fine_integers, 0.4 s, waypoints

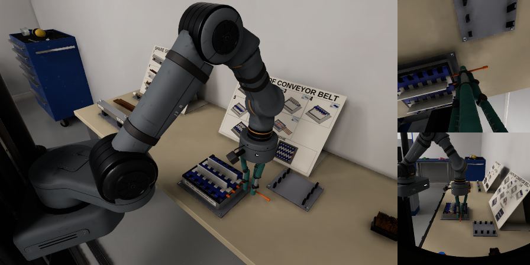R 529 -49 47, 1 -1 -100, 80 -61 1, 16. Base. Camera 188 -461 589, 31 78 -55, 93 -38 -1
52941,-4909,4672,28077,13919,31,1639,0,0,0

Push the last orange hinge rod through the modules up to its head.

53096,-5293,4672,28085,13927,34,2456,-4,8,2
